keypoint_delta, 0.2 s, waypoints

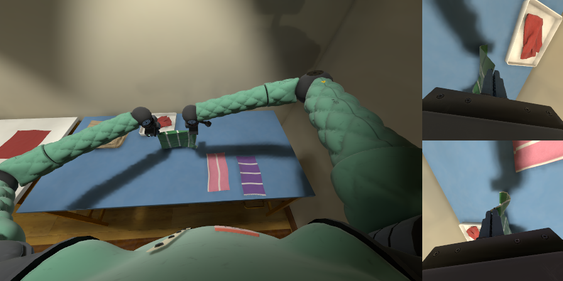R -97 651 580, -2 94 34, 6 34 -94, 2. L -326 650 566, -1 94 34, -5 -34 94, 3. Base. Camera 1668, 0 79 61, 100 0 0

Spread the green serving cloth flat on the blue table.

R503527463500498504500496513 L500527464500495512501500504
